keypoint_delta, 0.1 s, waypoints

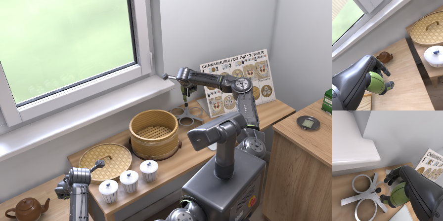R 51 1117 1607, -1 100 0, 26 1 96, 34, tips 15 22 125, 23 71 126, 6 71 125, -10 40 66, -21 39 59. L -397 1072 903, 0 100 0, 76 0 -65, 7, tips 15 -31 124, 15 -62 126, 7 -44 74, -10 -40 66, -21 -39 59. Base. Camera 1263, -3 60 80, 100 5 0

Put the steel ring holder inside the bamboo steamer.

R500522501500500504499500495t500500500m500500500r500500499l500500499 L501499500503501497496501503t500500500i499500499m500500500r500500499l500500500 B500501500
